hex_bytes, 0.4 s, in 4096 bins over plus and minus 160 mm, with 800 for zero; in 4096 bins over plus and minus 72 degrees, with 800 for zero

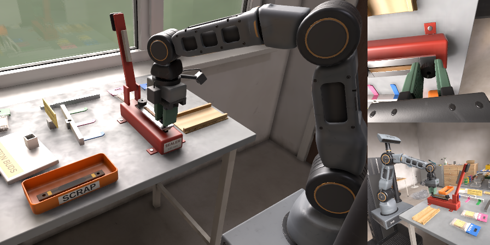R -26 414 692, 0 100 -1, 65 0 -76, 23. Camera 504, 3 53 85, 100 -5 0

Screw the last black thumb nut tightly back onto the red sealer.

7F880D7E27F8804D30FFF
